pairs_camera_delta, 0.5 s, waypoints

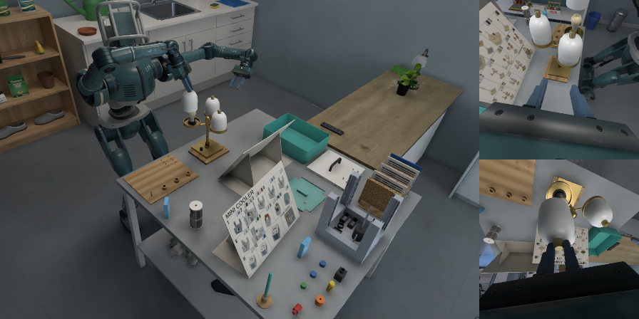R -240 -344 1619, 35 78 52, 21 -60 77, 18. L -26 -413 1886, -45 89 -11, -77 -32 55, 45. Base. Camera 1193, 8 -77 -63

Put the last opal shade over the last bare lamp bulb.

R: position x=+4 y=+43 z=+57 rotation rx=+0.2 ry=+0.0 rz=-0.3 grip=-18 | L: position x=+18 y=-8 z=+18 rotation rx=+0.9 ry=-11.2 rz=+4.6 | base forward=+0 left=+0 turn_left=+0.0
